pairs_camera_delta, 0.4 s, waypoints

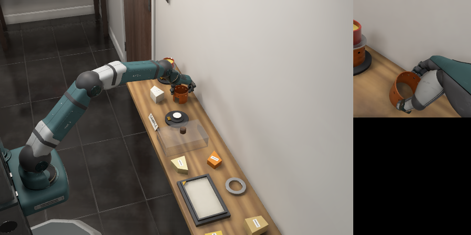R 20 -127 1883, -13 56 82, 93 -21 30, 69, tips 15 6 124, 21 89 125, 4 89 126. Camera 1212, 4 -75 -67

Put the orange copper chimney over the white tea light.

position x=+0 y=+1 z=-1 rotation rx=+12.0 ry=+8.2 rz=+11.3 grip=-15 thumb thumb_x=+1 thumb_y=+7 thumb_z=+0 index index_x=+0 index_y=-4 index_z=+0 middle middle_x=+0 middle_y=-3 middle_z=+0
